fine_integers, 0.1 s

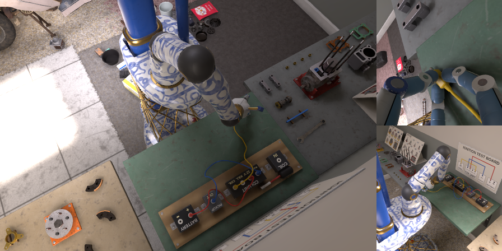R 328 241 16, -30 64 -71, 30 -64 -71, 9, tips 0 -10 147, 12 5 146, -13 5 146. Base. Camera 647 -227 1013, -33 18 -93, 51 86 -2
32820,24083,1603,-23111,-5163,2119,927,0,-1023,14672,1233,499,14626,-1332,538,14591,0,0,0

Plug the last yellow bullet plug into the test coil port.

32827,24092,1969,-23136,-5150,2121,0,0,-534,14358,230,119,14164,-338,202,14232,10,-1,-1
